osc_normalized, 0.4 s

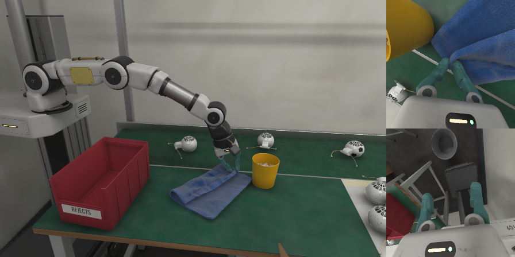R 396 67 181, 0 0 -100, 0 -100 0, 72. L 43 811 31, -1 34 -94, 24 -91 -33, 3. Camera 784 863 490, -89 -22 -40, -24 97 0

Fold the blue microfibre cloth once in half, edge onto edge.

[0.000, 0.000, 0.000, 0.000, 0.000, 0.000, -1.00, 0.001, 0.003, -0.011, 0.000, 0.000, 0.000, 1.00]
